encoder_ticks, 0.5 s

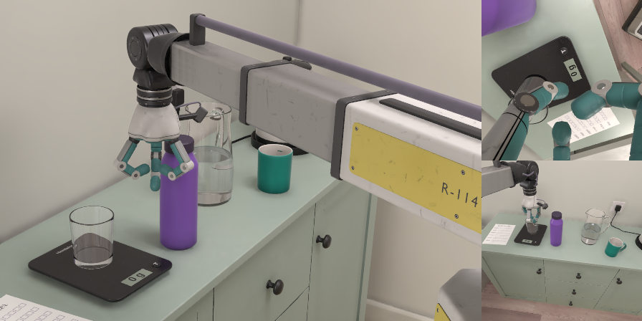R joints 61 175 175 0 -90 -146, 428 -694 179, 0 0 -100, 10 99 0, 10, tips 0 0 146, 17 10 108, -17 10 108. Torso joints 746. Camera 457 594 730, -13 -92 -37, -99 12 3
2746,175,175,2046,1024,392,10,0,0,146,17,10,108,-17,10,108,746

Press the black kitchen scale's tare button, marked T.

2746,175,175,2047,1024,392,10,0,0,146,17,10,108,-17,10,109,803
